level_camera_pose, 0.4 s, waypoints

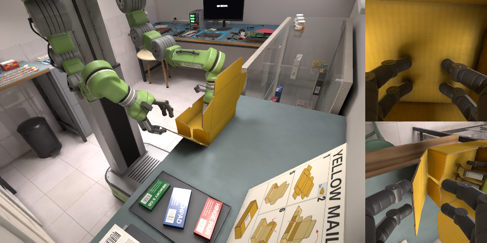R -108 410 544, 49 82 29, 47 -53 70, 38, tips 19 -27 147, 18 28 147, -18 28 146, -18 -27 147. L 89 526 696, 2 100 -2, 59 1 81, 37, tips 18 27 147, 18 -27 147, -18 -26 147, -18 27 146. Base. Camera 544, -6 61 79, 100 10 0
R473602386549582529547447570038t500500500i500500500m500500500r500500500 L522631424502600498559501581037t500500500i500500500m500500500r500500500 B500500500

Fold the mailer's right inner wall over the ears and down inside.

R469606371560566545539427556021t500509497i500488497m500489498r500511498 L522635424504600497559500581048t500499500i500489504r500499500
